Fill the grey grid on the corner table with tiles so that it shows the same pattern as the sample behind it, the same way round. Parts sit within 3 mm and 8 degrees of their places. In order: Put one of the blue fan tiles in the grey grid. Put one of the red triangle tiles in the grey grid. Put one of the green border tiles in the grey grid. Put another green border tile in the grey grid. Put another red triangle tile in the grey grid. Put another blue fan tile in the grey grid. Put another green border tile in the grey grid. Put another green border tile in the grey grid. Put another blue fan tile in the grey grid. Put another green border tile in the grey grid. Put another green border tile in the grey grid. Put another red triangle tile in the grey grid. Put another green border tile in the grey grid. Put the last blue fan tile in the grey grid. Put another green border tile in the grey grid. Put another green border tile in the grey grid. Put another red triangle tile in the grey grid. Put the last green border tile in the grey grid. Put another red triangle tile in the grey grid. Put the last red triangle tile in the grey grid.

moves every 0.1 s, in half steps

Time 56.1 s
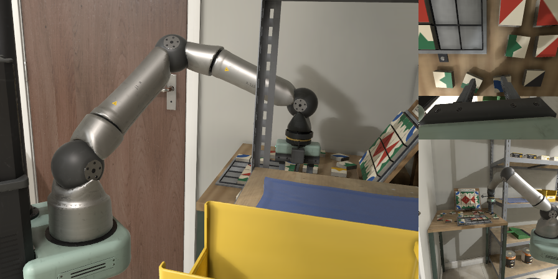C516 R561607496499600500598501482056e476522522

R552512439501494498500e557522468
R531508464
R513504485
hold
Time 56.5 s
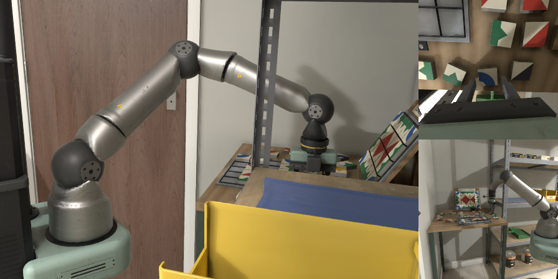C516 R567609490500600500599500484056e484525517

hold
hold
R500516500
R500530500
R500530500
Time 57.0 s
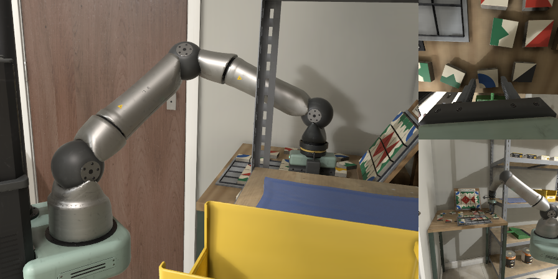C516 R567612490500600500599500484056e485526517

R500520500
R500510500
R500504500500500500481
hold
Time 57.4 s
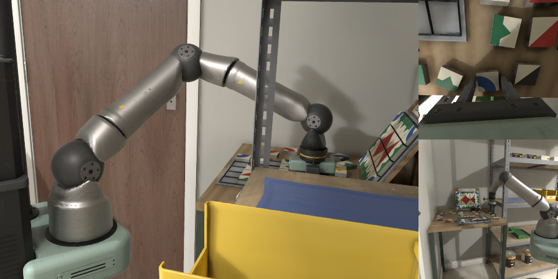C516 R567615490500600500599500484051e486527518

R500502500
hold
R500498500
R500476500
R499452504500498500500
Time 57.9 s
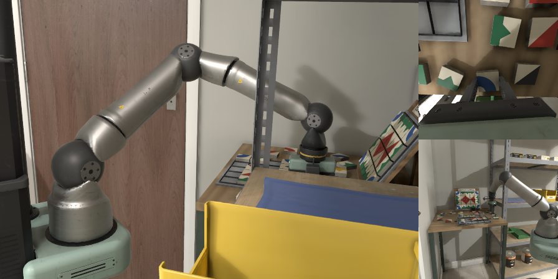C516 R567614490500600500599500484047e485526517

R494456517500480500500
R489474534500458500500
R484484556500432500500
R479488571499414502500e468478506
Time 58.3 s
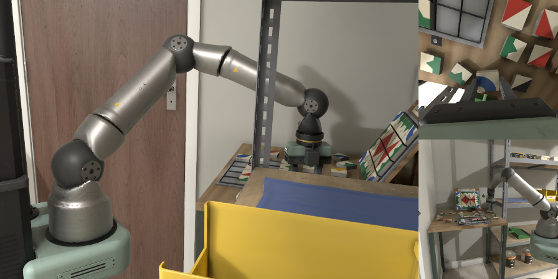C516 R565606497500600500599500516047e480521516

R474492578499408502500e468480508
R474500580500406500500e470480503
R474504578500404500500e475482500
R477510575500408500500e483488501
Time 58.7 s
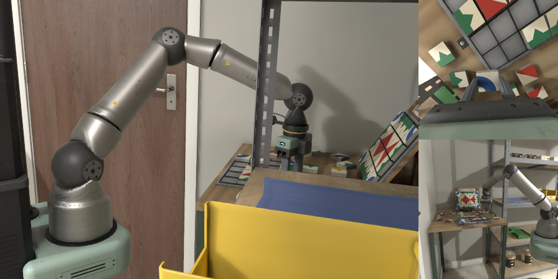C516 R559606514500600500563500577047e474517517

R482512559500428500500e489494503
R487512540502450501500
R493506521502474501500
hold
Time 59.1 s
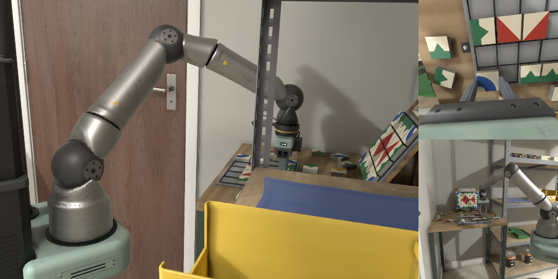C516 R556608524500600500528500596047e472516518

hold
hold
R503514499
R503528499
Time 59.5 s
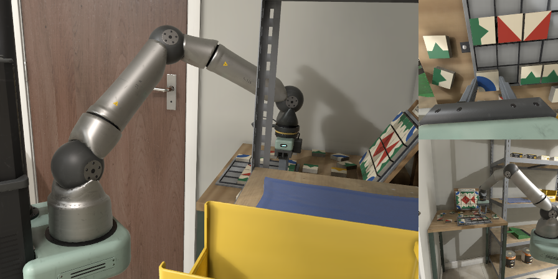C516 R556610524500600500528500596047e473516518

R502526501
R500518500
R500510500
R500506500500500500514
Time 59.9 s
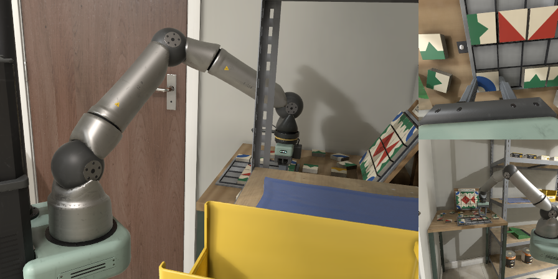C516 R556613524500600500527500596048e474518519

R500502500500500500509
hold
hold
hold
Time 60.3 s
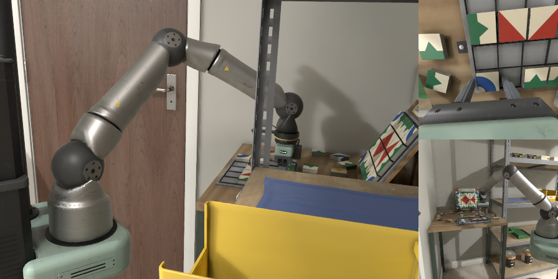C516 R556614524500600500527500596058e474518519

hold
R500498500
R500480500
R505464497
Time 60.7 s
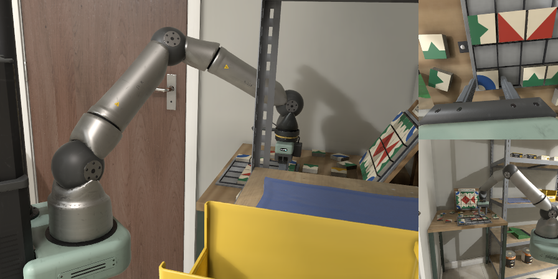C516 R556611524500600500528500596056e474517518

R523468487500504500500
R550482476500508500500
R580494461500510500500
R596502452500512500500
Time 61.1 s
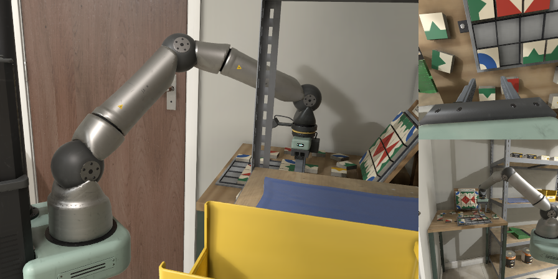C516 R570607517500600500534500594056e481521515

R584510456500512500500
R558510471501508498500
R530506485
hold
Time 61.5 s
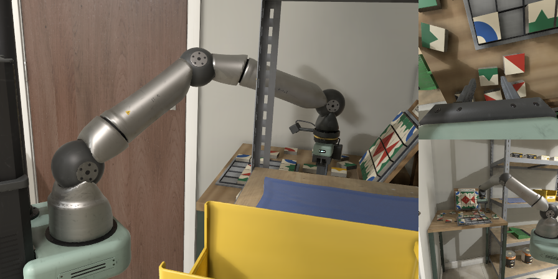C516 R580609511500600500538500592056e492529511

hold
hold
R499516502e501510511
R499530502
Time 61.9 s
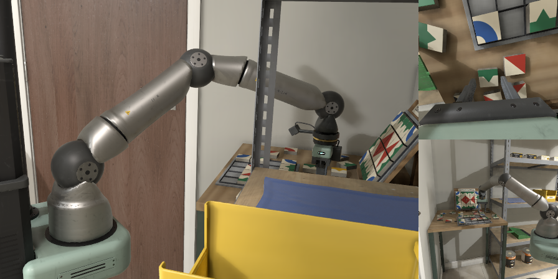C516 R580611512500600500538500592056e492530512

R499530502
R501518498
R500512500
R500506500500500500481
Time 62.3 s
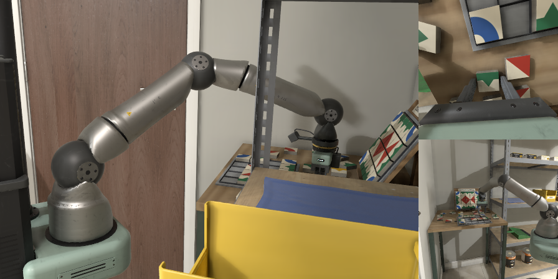C516 R580615512500600500538500592056e493532513

hold
hold
hold
R500496500
R500474500
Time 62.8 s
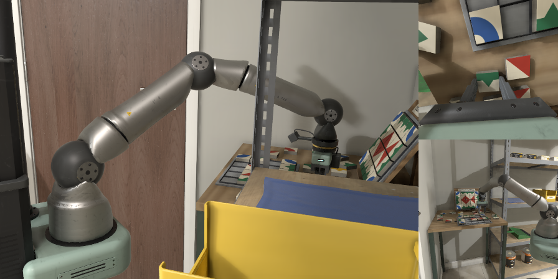C516 R580615512500600500538500593047e493532513

R497452503
R479458518
R456474538500498500500
R429484561497494501500
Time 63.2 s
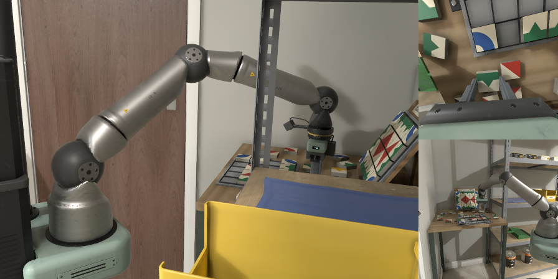C516 R576607516500600501537499593047e487526514

R410486580497494501500
R402490588500494500500e416460538
R400494587500494500500
R400498587499494502500
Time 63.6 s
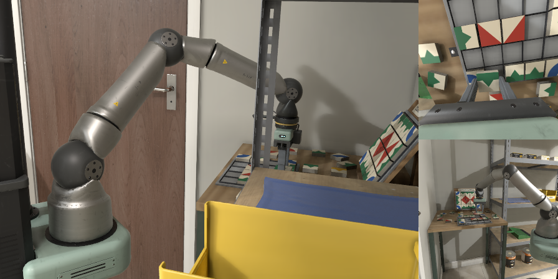C516 R555605534501600500533500594047e469517522

R400504587499494502500
R402508586500494500500
R405512584
R426512566502496501500e452496518
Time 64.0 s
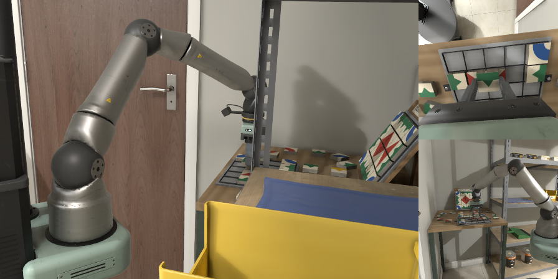C516 R532606553500600500529500596047e454512525

R450510544
R473506523499498502500
hold
hold
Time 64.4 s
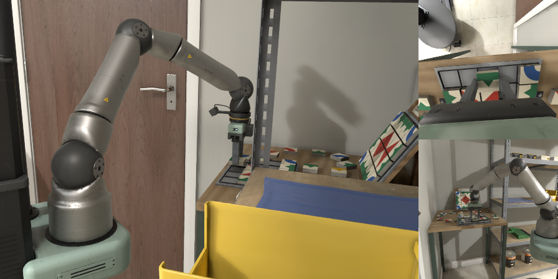C516 R526608560500600500528500596047e449512527

hold
R500514500
R500528500
R500526500
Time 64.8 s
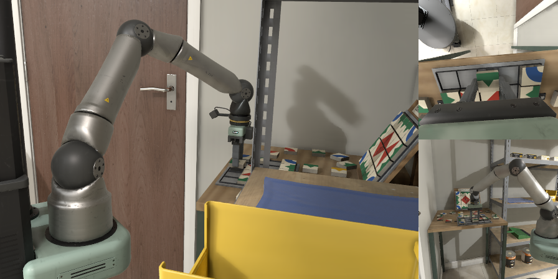C516 R526611560500600500528500596047e450513528

R500518500
hold
R500504500500500500515
R501502498500500500509
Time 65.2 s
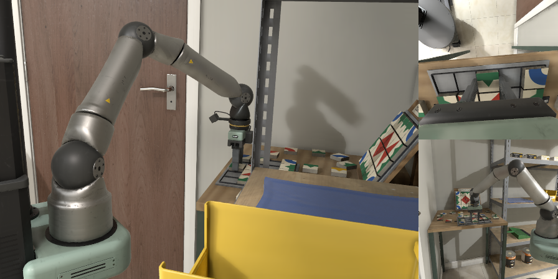C516 R526614560500600500528500596047e451514529

hold
R500500500
R500496500
R500478500
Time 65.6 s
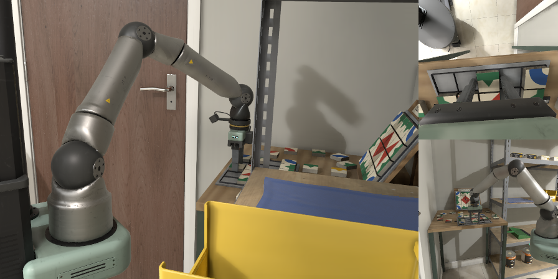C516 R526614559500600500528500596056e451514529

R503464503503502499500
R523470514506516496500
R548484526511532491500
R577488542520548485500
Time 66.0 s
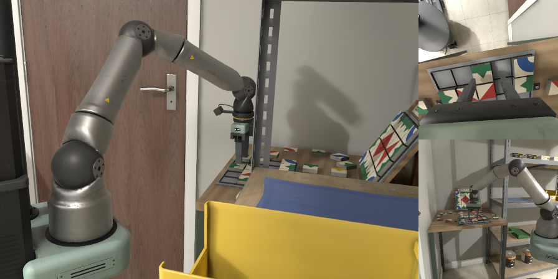C516 R531608563504600504539495592056e452514528

R601482552527562482500
R610482557533568483500
R611482560538568487500e541544524
R611484560541566490500
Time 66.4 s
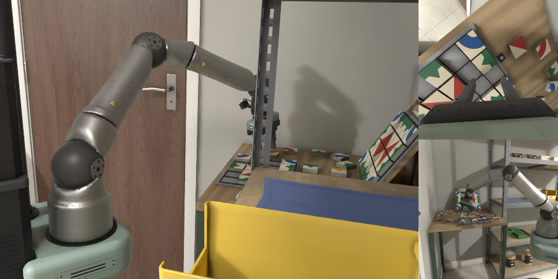C516 R554604575521595521576470558056e460522533

R611488560543564491500
R613490559546564494500
R611494560551562498500
R611502560554558501500
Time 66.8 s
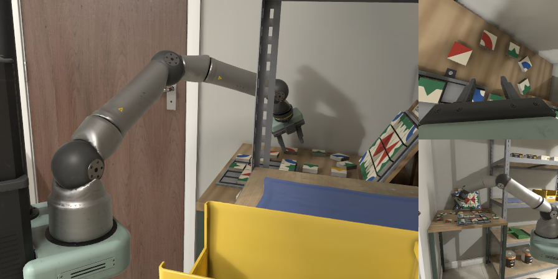C516 R575602587536586535590458511056e472534536

R611506560556556504500
R613512560559554505500
R610514557559550507500
R588514546549538506500
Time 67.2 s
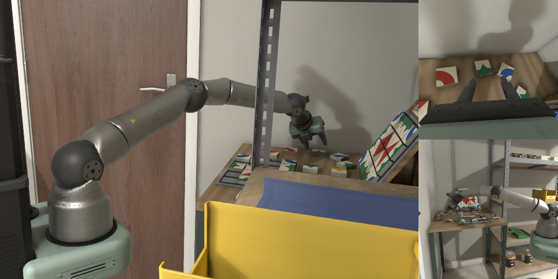C516 R602604601553568551583472451056e490555534

R559510532535524503500
R528502516520512502500
R511502506
hold
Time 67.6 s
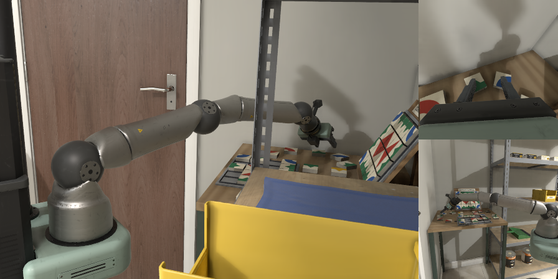C516 R610605605557561555577483438056e497566530

hold
R500512500
R500522500
R499524502
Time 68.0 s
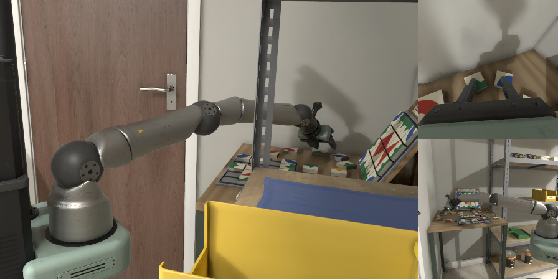C516 R610608606558560555577483438056e497567530

R500516500
R500510500
R499506497
R491502495494500504500
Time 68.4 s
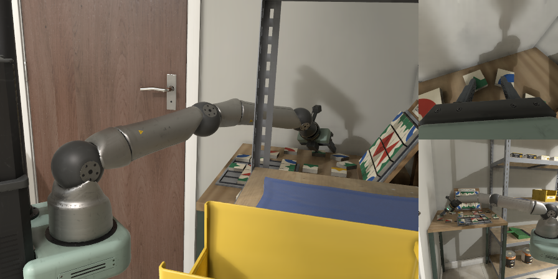C516 R610610606558560555577483438056e497567530

R483504488488500511500
R471504478484498518500
R462506468478498522500
R459506465475500523500
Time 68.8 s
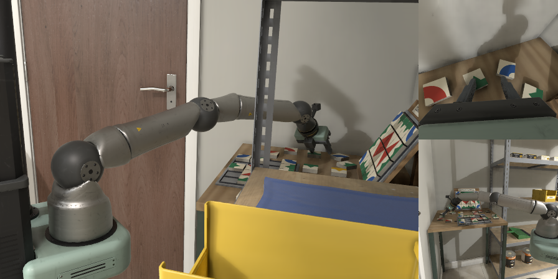C516 R604611601549573548579485441056e496564531

R457506465477502524500
R457506465477500524500
R457506465478500522500e494496504
R457506465480500521500
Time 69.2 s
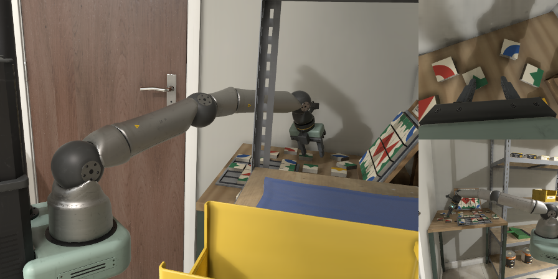C516 R596611594537586535581489443056e494561532

R458506469480500521500
R469506473484500516500
R479504480490500511500
R487504489494500506500
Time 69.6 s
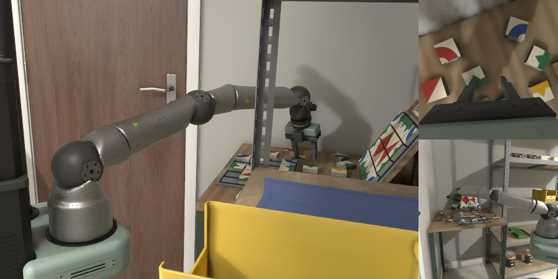C516 R588612588525594524582493444056e493560532

R493500496497500503500
R496484499
R500468500498496499500
R500472500494478494500
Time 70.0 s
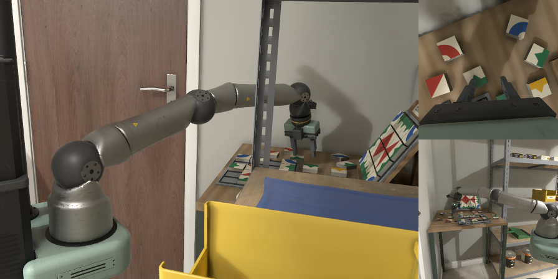C516 R586609587522595521583493445056e494559531

R499486502487458487500
R496492505478434482500
R496492505471414478500
R496494505468406477500
